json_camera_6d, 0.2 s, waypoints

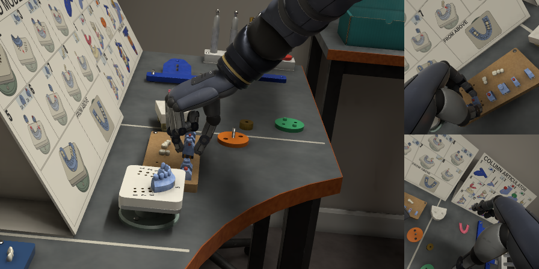R 114 -296 1146, -9 92 39, -98 -15 13, 96, tips 15 -12 123, 21 106 124, 4 106 125, -13 107 122, -28 104 102. L -24 17 1055, -11 92 39, 99 11 1, 7, tips 15 -29 124, 16 -58 126, 7 -44 65, -10 -41 58, -22 -41 52. Camera 472, 9 -92 -39
{"right": {"position": [0.114, -0.296, 1.146], "rotation": [-0.174, 0.368, -0.913, -0.981, -0.147, 0.127], "gripper": 0.096, "thumb": [0.015, -0.012, 0.123], "index": [0.021, 0.106, 0.124], "middle": [0.004, 0.106, 0.125], "ring": [-0.013, 0.107, 0.122], "little": [-0.028, 0.104, 0.102]}, "left": {"position": [-0.024, 0.017, 1.055], "rotation": [0.032, -0.386, 0.922, 0.993, 0.115, 0.013], "gripper": 0.007, "thumb": [0.015, -0.029, 0.124], "index": [0.016, -0.058, 0.126], "middle": [0.007, -0.044, 0.065], "ring": [-0.010, -0.041, 0.058], "little": [-0.022, -0.041, 0.052]}}

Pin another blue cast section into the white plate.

{"right": {"position": [0.114, -0.296, 1.146], "rotation": [-0.174, 0.368, -0.914, -0.981, -0.148, 0.127], "gripper": 0.096, "thumb": [0.015, -0.012, 0.123], "index": [0.021, 0.106, 0.124], "middle": [0.004, 0.106, 0.125], "ring": [-0.013, 0.107, 0.122], "little": [-0.028, 0.104, 0.102]}, "left": {"position": [-0.022, -0.002, 1.048], "rotation": [0.033, -0.386, 0.922, 0.993, 0.114, 0.013], "gripper": 0.000, "thumb": [0.016, -0.036, 0.122], "index": [0.018, -0.049, 0.123], "middle": [0.007, -0.045, 0.065], "ring": [-0.011, -0.041, 0.057], "little": [-0.021, -0.041, 0.052]}}
